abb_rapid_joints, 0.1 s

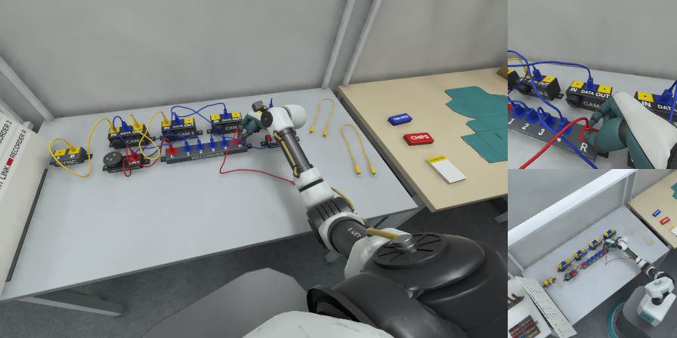R joints 27 22 85 43 -63 24, 614 -291 835, 16 58 -80, 96 -27 0, 0, tips 15 37 125, 16 59 126, 7 45 63, -10 43 56, -22 42 51. Torso joints 311. Base. Head -29 50. Camera 88 -41 1403, 52 -31 -80, -48 -88 3
MoveAbsJ [27.4,22.2,84.7,43.3,-63.1,24.5], vmax, fine, tool0;
g_MoveTo 0.0;
Set_thumb [15.3,37.2,124.7];
Set_index [16.0,59.1,125.7];
Set_middle [6.9,44.7,63.3];
Set_ring [-10.4,43.0,56.0];
Set_little [-21.9,42.1,51.0];
Set_torso [311.2];
Set_base [0.0,0.0,0.0];
Set_head [-28.6,49.7];

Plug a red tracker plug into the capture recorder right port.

MoveAbsJ [27.4,22.1,84.6,43.2,-63.0,24.4], vmax, fine, tool0;
Set_thumb [16.3,47.2,121.2];
Set_index [17.0,49.1,122.2];
Set_middle [6.9,44.7,63.5];
Set_ring [-10.1,42.7,56.2];
Set_little [-21.4,41.4,51.1];
Set_base [-0.1,-0.1,0.0];
